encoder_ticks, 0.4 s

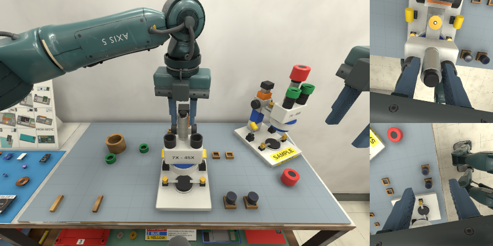R joints 121 69 -84 119 -61 113 -33, 324 -290 1155, 0 1 -100, -100 0 0, 50. L joints 105 12 -83 86 -78 100 -111, 439 -9 1098, 3 0 -100, -13 -99 0, 33. Torso joints 392. Base. Head -2 38. Camera 116 -3 1333, 79 -3 -61, -3 -100 0
3421,2831,1087,3406,1349,3332,1671,50,3237,2182,1101,3032,1162,3186,784,33,392,0,0,2048,2027,2475

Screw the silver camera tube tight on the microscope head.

3421,2831,1087,3406,1349,3332,1671,50,3261,2187,1071,3035,1185,3159,1360,33,392,0,0,2048,2026,2475
